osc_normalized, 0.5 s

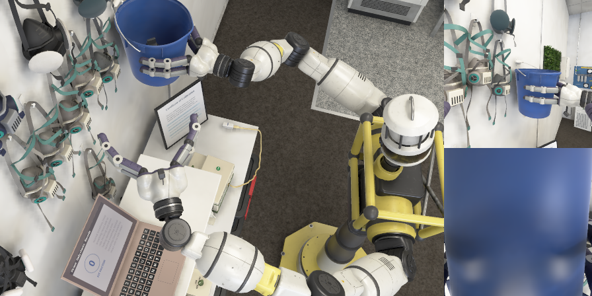R 1015 -251 817, 97 -25 3, 25 97 1, 202, tips 30 -123 230, 29 119 232, -29 126 228, -29 -129 224. L 952 203 924, 39 -90 20, -92 -40 0, 202, tips 30 140 218, 29 -140 218, -29 -140 219, -29 140 218. Camera 697 970 2128, 2 -52 -85, -99 -12 6

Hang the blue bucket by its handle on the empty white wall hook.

[0.028, -0.004, -0.069, 0.000, 0.000, 0.000, -0.99, 0.000, 0.000, 0.000, 0.000, 0.000, 0.000, 0.000, 0.000, 0.000, 0.000, 0.000, 0.000, 0.000, 0.000, 0.000, 0.000, 0.000, 0.000, -1.00, 0.000, 0.000, 0.000, 0.000, 0.000, 0.000, 0.000, 0.000, 0.000, 0.000, 0.000, 0.000]
